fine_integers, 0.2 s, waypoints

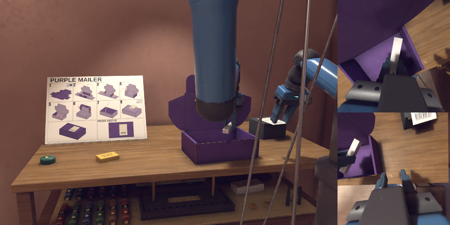R 399 -194 142, 40 5 -91, 2 -100 -5, 39. L 482 -40 109, 20 -16 -97, -64 -77 0, 22. Base. Camera -471 451 380, 94 -26 -21, -26 -96 0
39922,-19417,14217,-30219,-106,-6358,3928,48191,-4046,10914,28577,-10313,3675,2161,0,0,0

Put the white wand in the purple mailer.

39912,-19439,14216,-30217,-106,-6360,3928,48173,-3971,10967,28514,-10294,3733,1873,-2,3,1
